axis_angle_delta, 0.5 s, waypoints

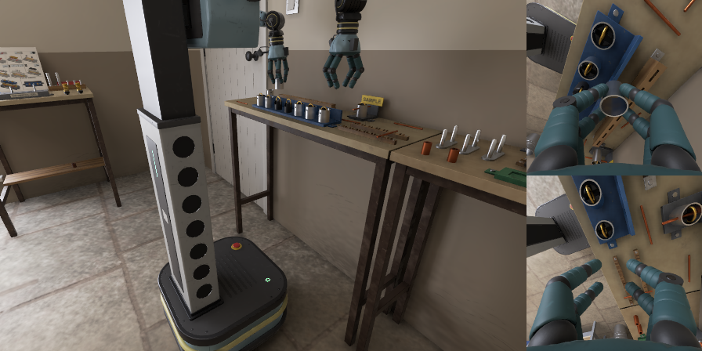R 384 -173 961, 0 1 -100, 94 -33 -1, 32, tips 19 -24 131, 19 24 131, -19 24 131, -19 -24 131. L 439 208 938, 6 -7 -100, 88 47 2, 13, tips 19 14 130, 19 -15 131, -19 -17 131, -19 17 131. Base. Camera -314 -755 1063, 51 74 -43, 82 -57 -1

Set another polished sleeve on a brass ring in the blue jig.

right position: 0.0 0.0 0.0; rotation: 0.14 -0.99 0.02 0.1; gripper: 3.2; thumb: 0.0 0.0 0.0; index: 0.0 -0.1 0.0; middle: 0.0 0.0 0.0; ring: 0.0 0.0 0.0
left position: -5.3 -6.5 -1.1; rotation: -0.02 0.03 -1.00 17.8; gripper: 0.0; thumb: 0.0 -0.5 -0.2; index: 0.0 0.9 -0.3; middle: 0.0 1.0 -0.3; ring: 0.0 -0.9 -0.3
base: 0.0 0.0 0.0
